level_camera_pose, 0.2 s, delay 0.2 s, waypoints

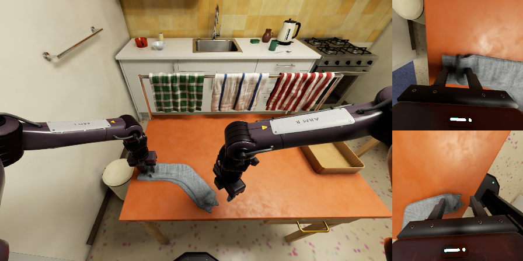R 105 564 236, 0 100 0, 47 0 -88, 60. L -228 650 366, 1 100 0, 100 -1 5, 43. Base. Head 0 46. Camera 1506, 0 72 69, 100 0 0
R526641309500600500547500412060 L443662342501600500600499505043 B500500500 E500500

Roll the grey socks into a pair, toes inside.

L443663341500600500600500505028 B500501500
